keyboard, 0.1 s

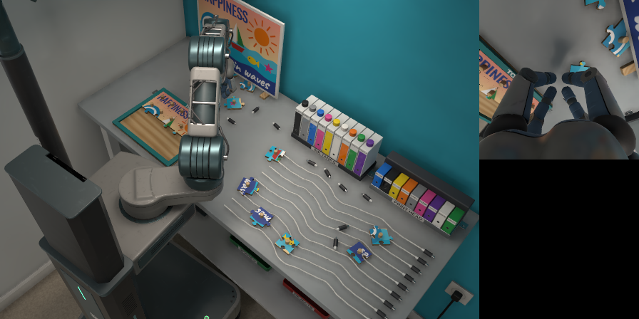R -63 1202 1291, 0 100 0, 84 0 -55, 22, tips 0 -20 157, 20 0 157, 0 21 157, -20 0 157. Base. Camera 1270, 0 77 63, 100 -1 0

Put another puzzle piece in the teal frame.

> d11 f3 w1 e1
